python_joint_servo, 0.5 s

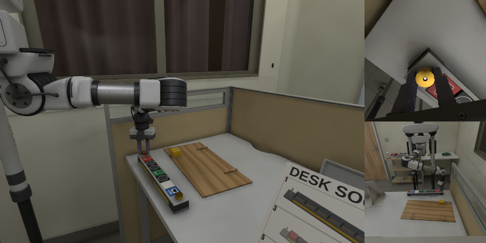R joints 27 89 -109 118 -100 74 37, 591 214 57, 0 0 -100, 83 -56 0, 26. Torso joints 673. Base. Camera 326 -648 480, 46 84 -29, 87 -49 -1
arm.servo_j([0.465, 1.550, -1.896, 2.065, -1.747, 1.298, 0.653])
arm.gripper.move(0.026)
torso.move(0.673)
base.move(0.000, 0.000, 0.000)

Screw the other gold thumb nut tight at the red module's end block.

arm.servo_j([0.485, 1.475, -1.850, 2.063, -1.789, 1.373, 1.749])
arm.gripper.move(0.000)
